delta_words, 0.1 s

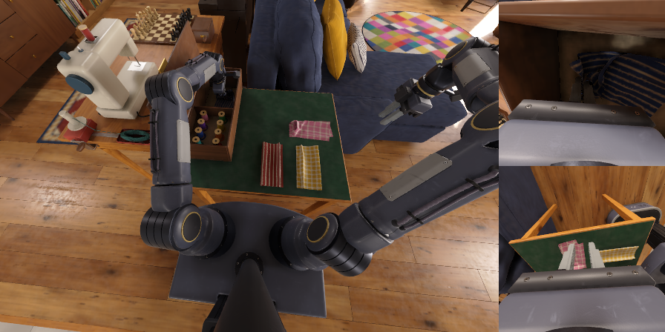R 492 472 421, -20 98 3, -17 0 -98, 26. L -137 619 728, 3 93 37, -8 37 -92, 2. Base. Head 6 64. Camera 655, 0 90 43, 100 0 0

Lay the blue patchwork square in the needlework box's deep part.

R right 0 L down 5 away 5 tipaway 0 open 1 B500500500
